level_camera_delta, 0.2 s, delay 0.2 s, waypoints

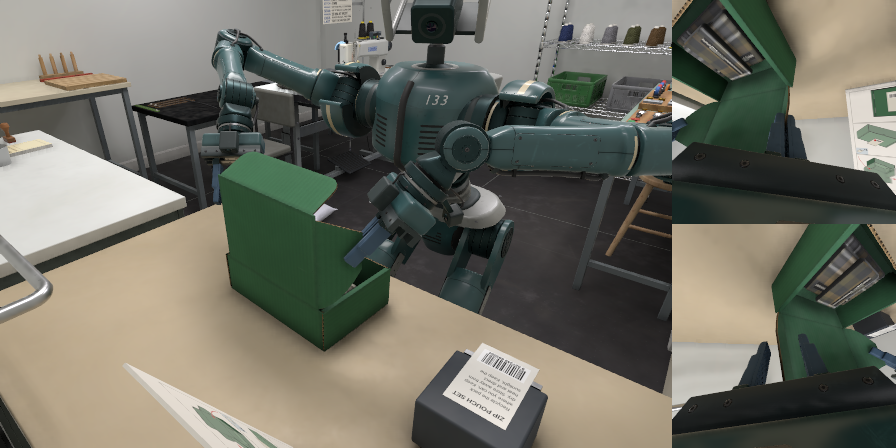R -198 332 739, 0 74 -67, 100 -1 -1, 40. L 21 331 531, -67 74 -9, 13 0 -99, 2. Base. Camera 501, -1 47 88, 100 1 0

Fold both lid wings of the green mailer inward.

R500498500500501500500 L500500500500498500498 B499500500
